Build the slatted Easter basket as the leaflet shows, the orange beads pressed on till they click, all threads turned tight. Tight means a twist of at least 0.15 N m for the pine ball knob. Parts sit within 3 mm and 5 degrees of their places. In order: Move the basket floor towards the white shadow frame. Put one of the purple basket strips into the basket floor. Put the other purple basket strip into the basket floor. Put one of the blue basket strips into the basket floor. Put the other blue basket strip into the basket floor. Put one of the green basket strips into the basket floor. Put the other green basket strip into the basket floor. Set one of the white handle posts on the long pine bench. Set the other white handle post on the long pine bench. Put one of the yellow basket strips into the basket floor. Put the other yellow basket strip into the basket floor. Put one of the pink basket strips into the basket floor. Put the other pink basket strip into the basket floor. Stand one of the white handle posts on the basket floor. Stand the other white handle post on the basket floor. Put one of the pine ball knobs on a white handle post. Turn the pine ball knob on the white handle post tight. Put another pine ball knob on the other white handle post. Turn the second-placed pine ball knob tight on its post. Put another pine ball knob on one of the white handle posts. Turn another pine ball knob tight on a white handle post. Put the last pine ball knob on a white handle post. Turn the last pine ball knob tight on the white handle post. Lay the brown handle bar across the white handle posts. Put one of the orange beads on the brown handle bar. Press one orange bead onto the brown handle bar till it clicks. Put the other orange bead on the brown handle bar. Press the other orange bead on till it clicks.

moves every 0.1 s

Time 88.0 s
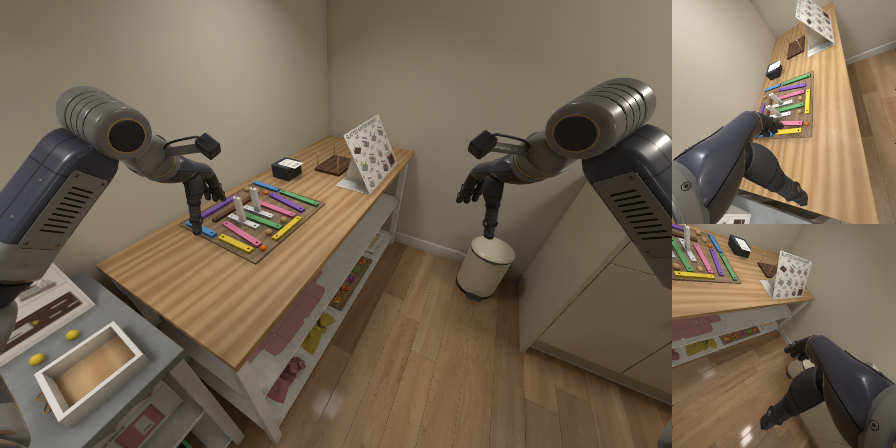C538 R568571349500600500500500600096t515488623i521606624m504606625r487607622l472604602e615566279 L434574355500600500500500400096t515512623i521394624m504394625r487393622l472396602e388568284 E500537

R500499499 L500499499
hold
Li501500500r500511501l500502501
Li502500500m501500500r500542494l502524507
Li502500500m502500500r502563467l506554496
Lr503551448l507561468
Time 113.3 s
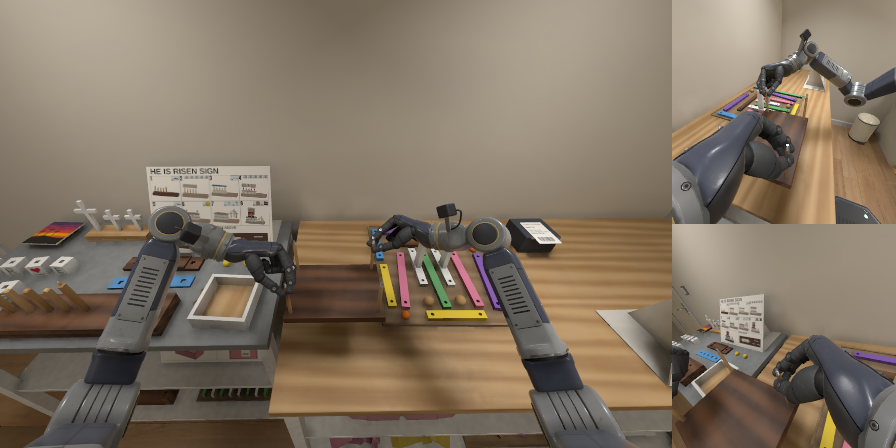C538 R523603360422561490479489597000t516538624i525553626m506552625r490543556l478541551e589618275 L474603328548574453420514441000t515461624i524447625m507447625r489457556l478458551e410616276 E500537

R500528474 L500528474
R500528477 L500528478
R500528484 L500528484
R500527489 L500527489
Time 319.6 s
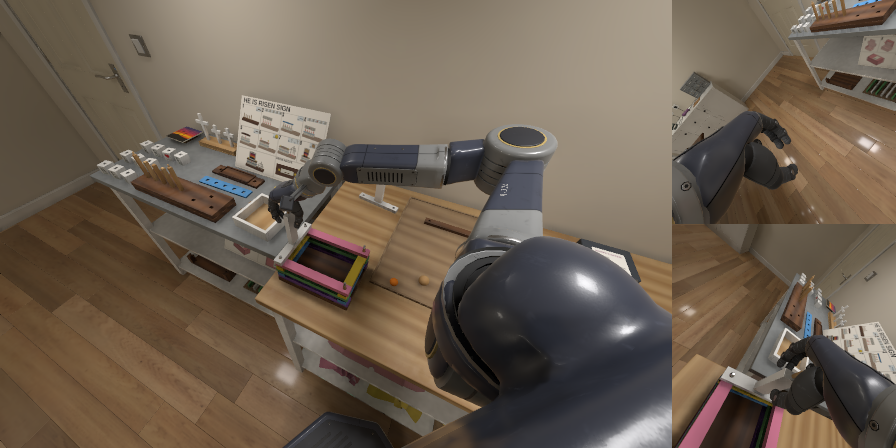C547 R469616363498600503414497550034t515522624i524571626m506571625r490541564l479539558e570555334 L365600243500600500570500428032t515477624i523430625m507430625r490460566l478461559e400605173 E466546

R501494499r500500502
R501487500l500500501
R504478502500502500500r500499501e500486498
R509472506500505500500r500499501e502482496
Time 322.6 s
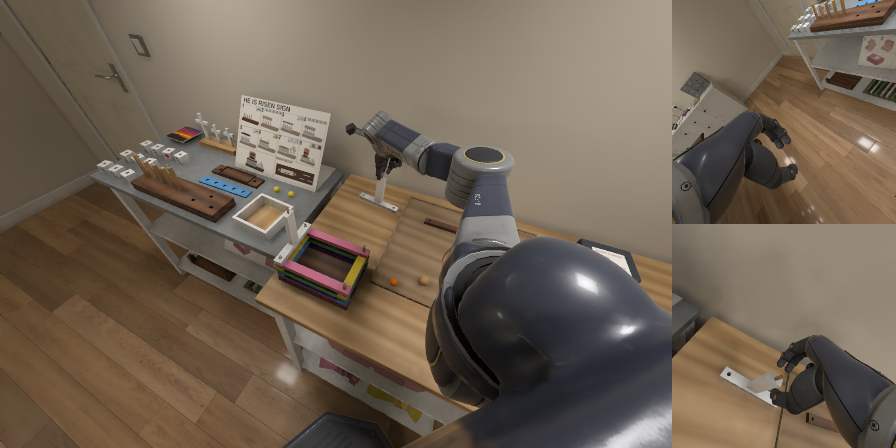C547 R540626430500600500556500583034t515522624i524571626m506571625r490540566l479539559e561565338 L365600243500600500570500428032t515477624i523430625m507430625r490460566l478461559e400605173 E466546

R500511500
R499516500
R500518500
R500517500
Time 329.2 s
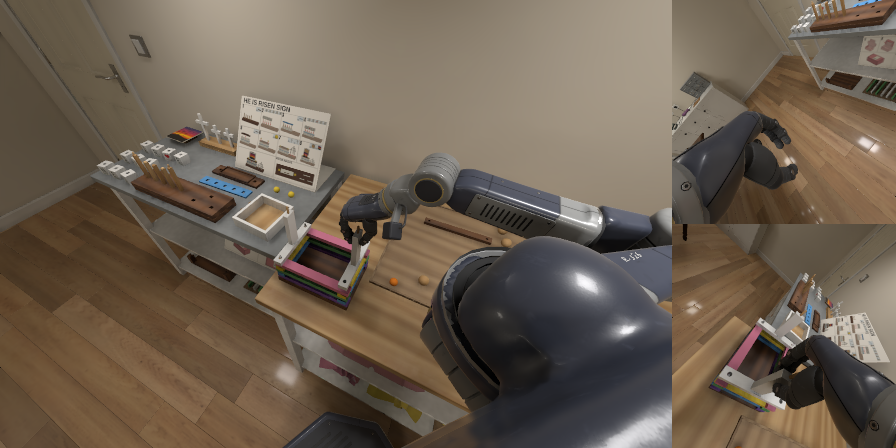C546 R511610343498600505412496547009t515532624i523555625m506556625r490543556l478542551e606563295 L365600243500600500570500428032t515477624i523430625m507430625r490460566l478461559e400605174 E466546

hold
hold
hold
R501501499t502528489i497485494m499487494
R501504499t502530488i497484493m499486493
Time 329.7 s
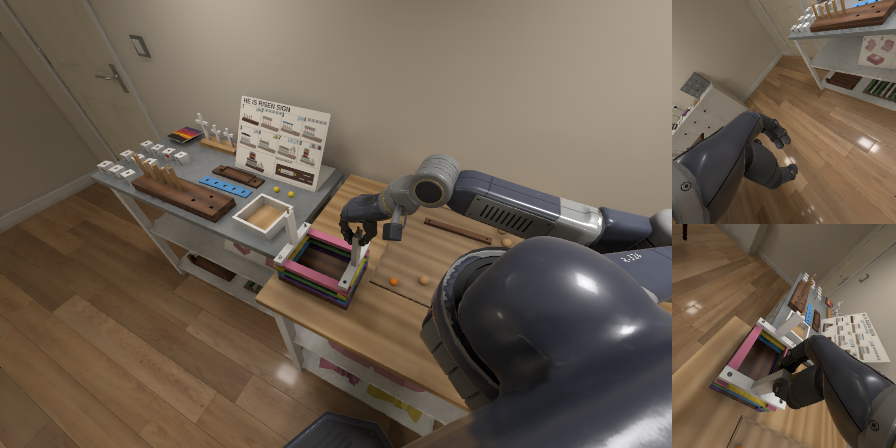C546 R511611342498600505412496547009t515532624i523555625m506556625r490543556l478542551e606564295 L365600243500600500570500428032t515477624i523430625m507430625r490460566l478461559e400605174 E466546

R500507499
R500509499t503530487
R500508499
R501505499
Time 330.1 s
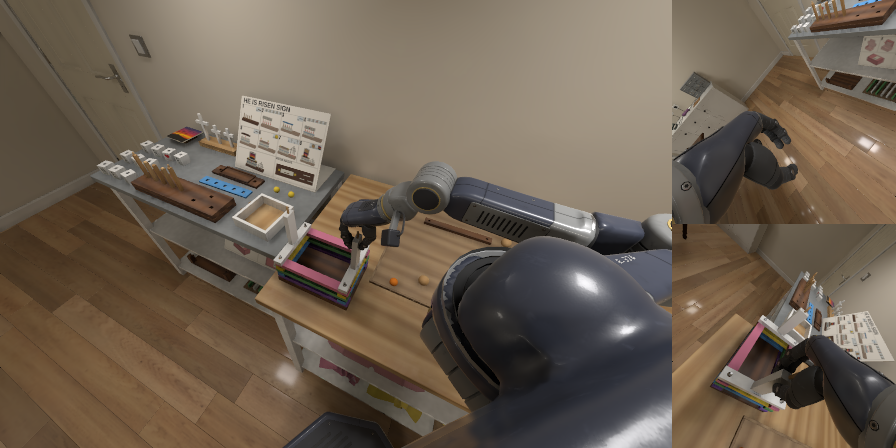C546 R511615342498600505412496547008t515532624i525554625m507555625r490543556l478542551e606566295 L365600243500600500570500428032t515477624i523430625m507430625r490460566l478461559e400605174 E466546

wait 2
Rt502523492i496488495m499490495
Rt500508498i499496499m500496499
Rt500499500i500501500m500501500
Rt500498500i501502500m500502500
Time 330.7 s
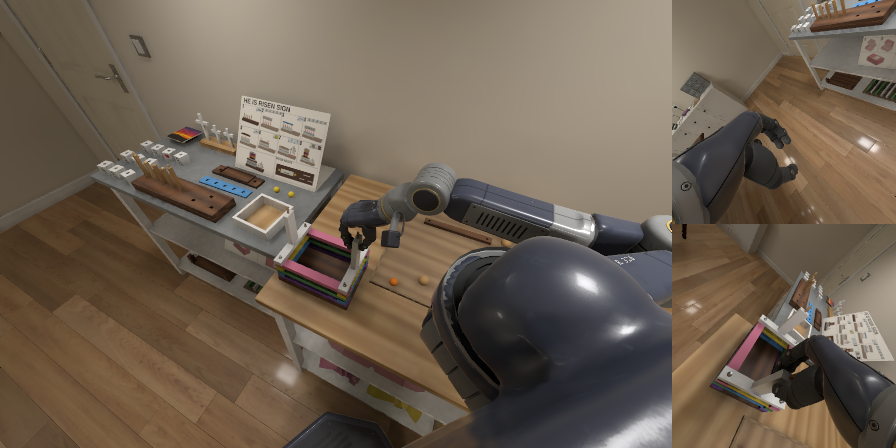C546 R511615342498600505412496547011t515530624i525556626m507557625r490543556l478542551e606566295 L365600243500600500570500428032t515477624i523430625m507430625r490460566l478461559e400605174 E466546

Rt500497500i500503500m500503500
Rt500496500i500504500m500504500
Rt500490500i500514500m500513500r500498504l500498504
Ri499515500m500514500r500499503l500499503
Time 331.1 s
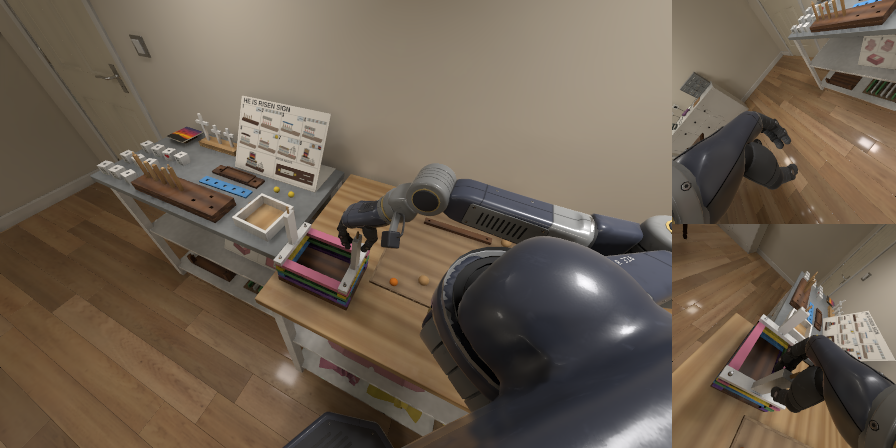C546 R511615342498600505412496547027t515523625i525565626m507566625r490542558l478541553e606566295 L365600243500600500570500428032t515477624i523430625m507430625r490460566l478461559e400605174 E466546

Rt500495500r500498507l501498506
Rr500499504l501500503
Rr500500504l500500503
Rm499500500r500500502l500500502
Rr500500502
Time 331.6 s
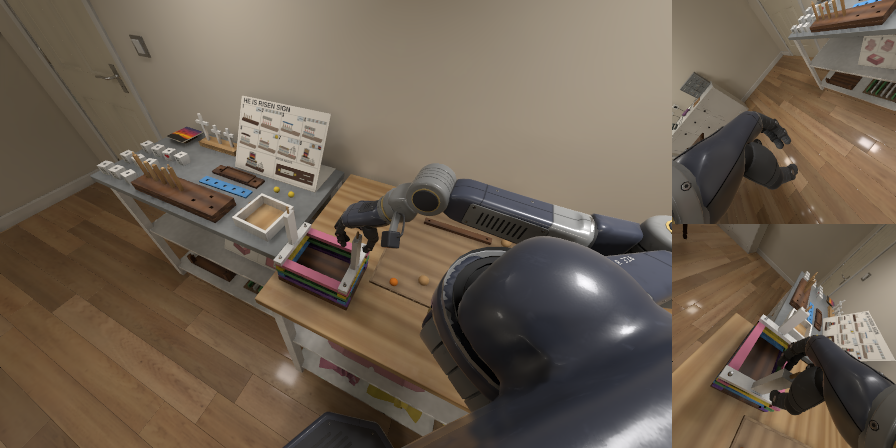C546 R511615342498600505412496547038t515520624i524573626m506573625r490541564l478540558e606566295 L365600243500600500570500428032t515477624i523430625m507430625r490460566l478461559e400605174 E466546

Rr500500502
R500498500r500500502l501500501e501495501
R500494499r500499501
R500488499r500499501
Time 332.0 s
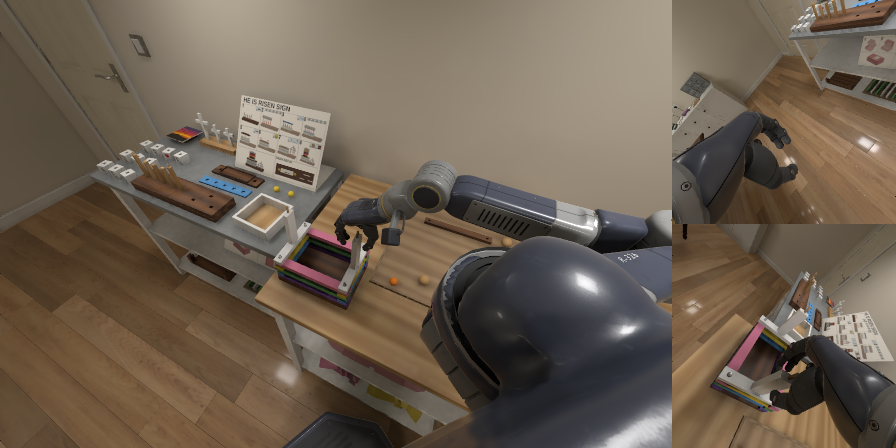C546 R511613342498600505412496547038t515520625i524573626m506573625r490541566l479540559e606564295 L365600243500600500570500428032t515477624i523430625m507430625r490460566l478461559e399605174 E466546

R501478499
R502471499
R507470501500503500500
R515473504499507499500e503483491
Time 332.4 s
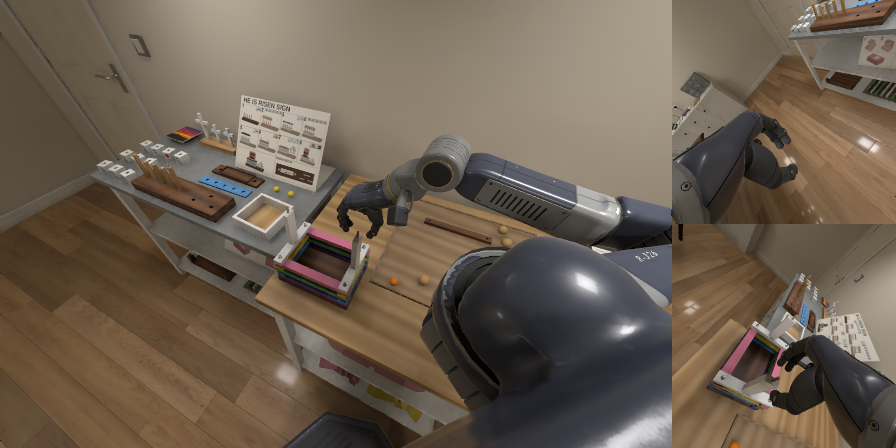C546 R513601343499600505413496550038t515520625i524573626m506573625r490540566l479540559e606559295 L365600243500600500570500428032t515477624i523430625m507430625r490460566l478461559e400605174 E466546

R529480508499514498500e508482478
R541488511500521498500e509506473
R544493511500523498500e504549484
R542497511499522499500e496567495
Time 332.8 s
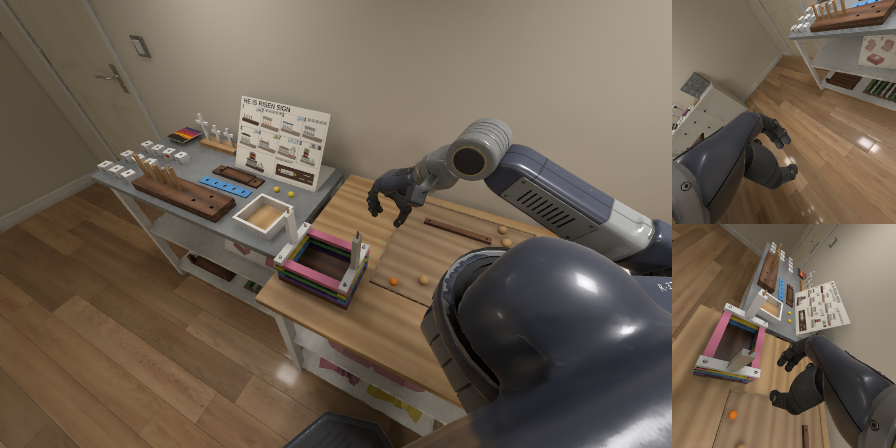C546 R530596348503600504432499573038t515520625i524573626m506573625r490540566l479540559e609565286 L365600243500600500570500428032t515477624i523430625m507430625r490460566l478461559e400605174 E466546

R543499513499522498500e490559499
R549498515499525497500e488545500
R555497516498529497500e490533500
R557497516498530498500e492521501
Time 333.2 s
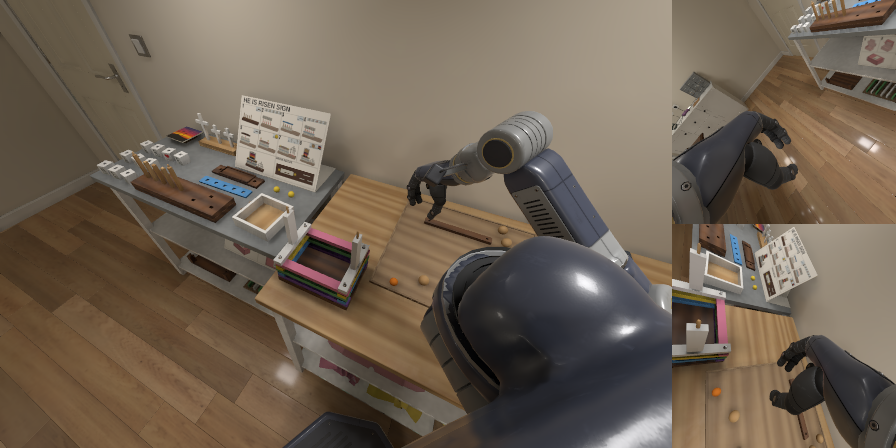C546 R552595354506600500465502594038t515520625i524573626m506573625r490540566l479540559e605586285 L365600243500600500570500428032t515477624i523430625m507430625r490460566l478461559e400605174 E466546

R557497516498529498500e495510501
R558498516498529497500e499501501
R558499517498530497500e499500505
R558500517498530498500
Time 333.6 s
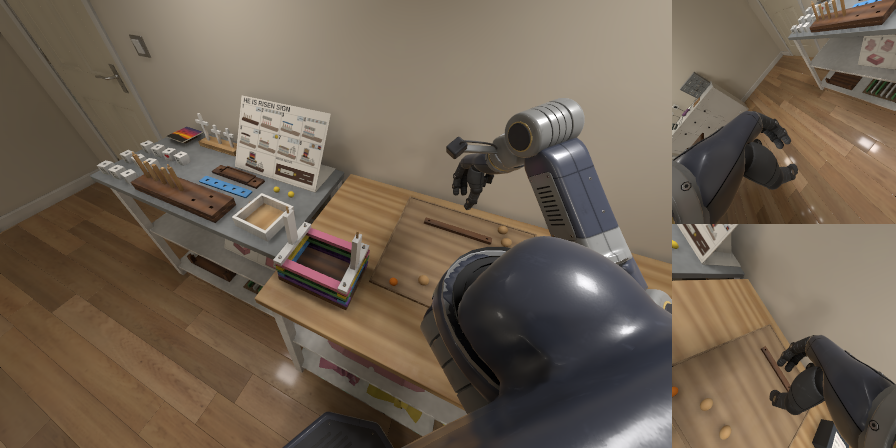C546 R577594362507600494510506599038t515520625i524573626m506573625r490540566l479540559e603589285 L365600243500600500570500428032t515477624i523430625m507430625r490460566l478461559e399605174 E466546

R557502517497530499500
R557502517497530498500
R557504516498529498500e502487509
R555508516498528499500e501488509
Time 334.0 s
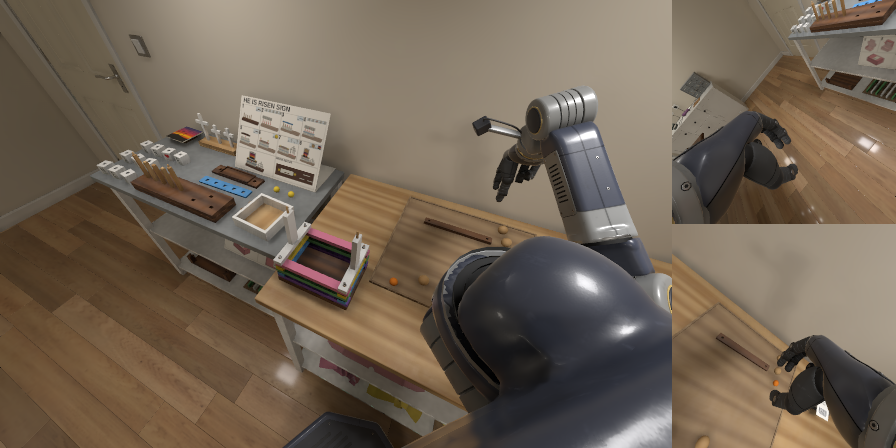C546 R602596369503599487552510585038t515520625i524573626m506573625r490540566l479540559e604584288 L365600243500600500570500428032t515477624i523430625m507430625r490460566l478461559e399605174 E466546

R551515515498526499500e499492511
R544527512498522499500e497501509
R537538510499518499500e495509507
R532546509499516499500e493514505
